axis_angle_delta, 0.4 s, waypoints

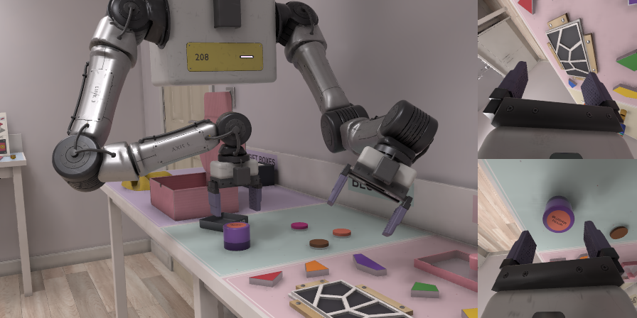R 286 -76 913, 0 0 -100, -1 100 0, 84. L 607 11 955, 1 -60 -80, 59 65 -48, 94. Base. Camera 1272 -516 1165, -90 41 -13, 42 91 -3

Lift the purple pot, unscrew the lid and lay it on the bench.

right position: -0.4 0.4 -0.2; rotation: 0.43 0.90 0.10 0.1
left position: -0.1 -0.2 0.1; rotation: -0.53 -0.23 -0.82 1.1
base: 0.0 0.0 0.0
